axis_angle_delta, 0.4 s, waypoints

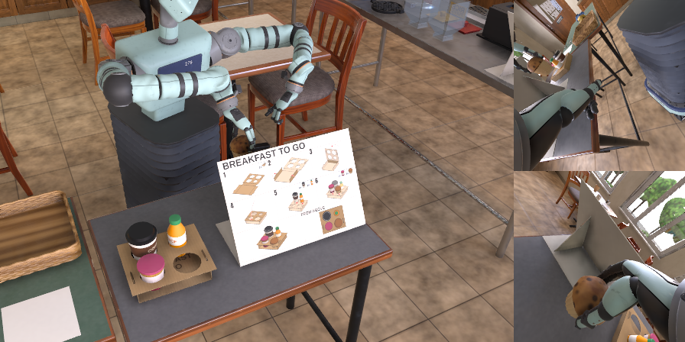R 539 -63 987, 0 1 -100, 100 -2 0, 66, tips 13 -2 105, 18 76 106, 4 78 105. L 406 245 882, -1 10 -99, -14 99 10, 0, tips 54 -81 67, 19 -56 81, 4 -58 86. Base. Camera 1526 -914 1853, -59 54 -60, 67 74 1

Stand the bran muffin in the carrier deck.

right position: -0.5 -8.7 3.2; rotation: -0.03 0.03 -1.00 10.5; gripper: 5.1; thumb: 0.1 0.6 0.1; index: -0.1 -0.6 0.0; middle: -0.1 -0.2 0.0
left position: 0.0 0.0 0.0; rotation: 0.76 -0.54 0.35 0.1; thumb: 0.0 0.0 0.0; index: 0.0 0.0 0.0; middle: 0.0 0.0 0.0
